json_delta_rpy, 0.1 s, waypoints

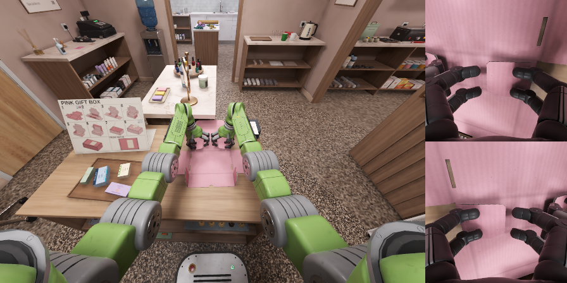R 682 -59 17, 0 27 -96, -1 96 27, 44, tips 18 -30 131, 18 30 130, -18 30 130, -18 -30 130. L 682 59 17, 0 -27 -96, -1 96 -27, 44, tips 18 30 130, 18 -30 131, -18 -30 131, -18 30 130. Base. Camera 115 -1 653, 68 -1 -73, -2 -100 0

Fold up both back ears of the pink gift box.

{"right": {"position": {"x": 0.2, "y": 0.4, "z": -7.4}, "rotation": {"roll": 0.1, "pitch": -0.2, "yaw": 0.0}, "thumb": {"thumb_x": 0.0, "thumb_y": 0.1, "thumb_z": -0.6}, "index": {"index_x": 0.0, "index_y": 0.2, "index_z": 0.1}, "middle": {"middle_x": 0.0, "middle_y": 0.2, "middle_z": 0.1}, "ring": {"ring_x": 0.0, "ring_y": -0.7, "ring_z": 0.2}}, "left": {"position": {"x": -0.2, "y": 0.1, "z": -7.8}, "rotation": {"roll": -0.1, "pitch": -0.1, "yaw": 0.0}, "thumb": {"thumb_x": 0.0, "thumb_y": -0.5, "thumb_z": 0.1}, "index": {"index_x": 0.0, "index_y": 0.5, "index_z": -0.3}, "middle": {"middle_x": 0.0, "middle_y": 0.9, "middle_z": -0.2}, "ring": {"ring_x": 0.0, "ring_y": 0.4, "ring_z": 0.3}}, "base": {"forward": -0.5, "left": 0.0, "turn_left": 0.0}}
